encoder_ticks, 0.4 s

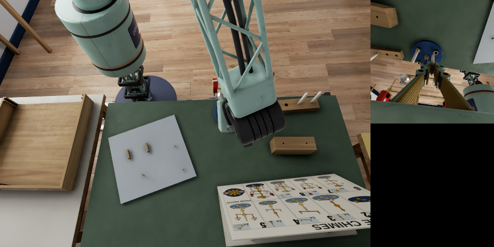R joints 50 53 97 23 55 20, 556 -454 937, -1 50 -87, -100 -4 -2, 11. Torso joints 239. Camera 466 -801 1602, -10 41 -91, 99 3 -10
2613,2655,3157,2305,2676,2280,11,239

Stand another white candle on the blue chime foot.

2612,2668,3164,2297,2665,2279,8,239
